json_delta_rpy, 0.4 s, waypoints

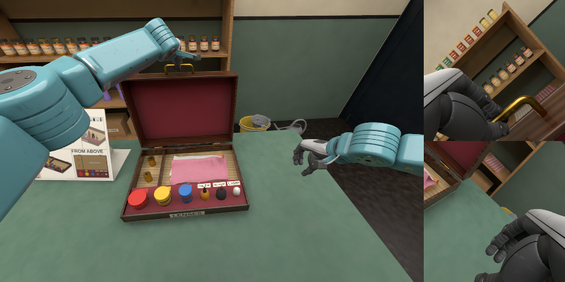R 437 -324 182, 0 0 -100, 100 0 0, 28, tips 15 25 125, 21 68 125, 4 68 125. L 775 63 396, 50 0 -87, -87 -1 -50, 0, tips 16 -39 124, 22 -52 126, 4 -49 124. Base. Head -5 42. Camera 131 -7 594, 74 -6 -67, -9 -100 0

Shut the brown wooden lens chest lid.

{"right": {"position": {"x": -0.5, "y": 0.1, "z": 0.2}, "thumb": {"thumb_x": 0.0, "thumb_y": 0.1, "thumb_z": 0.0}, "index": {"index_x": 0.0, "index_y": -0.1, "index_z": 0.0}, "middle": {"middle_x": 0.0, "middle_y": -0.1, "middle_z": 0.0}}, "left": {"position": {"x": -1.0, "y": -0.3, "z": 0.4}, "rotation": {"roll": 0.0, "pitch": 0.0, "yaw": -0.1}, "thumb": {"thumb_x": 2.0, "thumb_y": -18.9, "thumb_z": -7.8}, "index": {"index_x": -1.9, "index_y": 17.0, "index_z": -7.8}, "middle": {"middle_x": 0.8, "middle_y": 3.6, "middle_z": -2.2}}, "base": {"forward": -0.1, "left": 0.2, "turn_left": 0.0}, "head": {"pan": 0.1, "tilt": 0.0}}
